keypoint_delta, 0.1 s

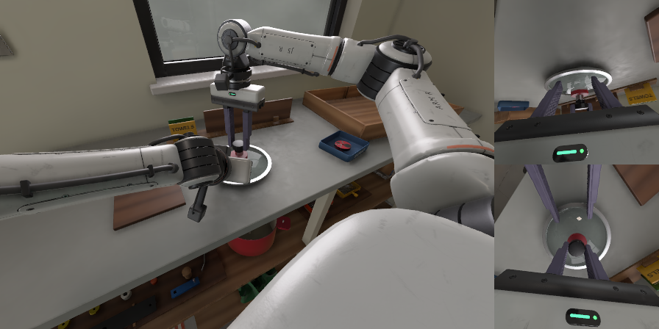R -24 297 462, 0 100 0, -90 0 44, 38. L -38 341 387, 13 69 71, -98 0 19, 70. Camera 378, 0 63 77, 100 0 0

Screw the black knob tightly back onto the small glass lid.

R499501501460500508540500492 L500509501504504495495503497
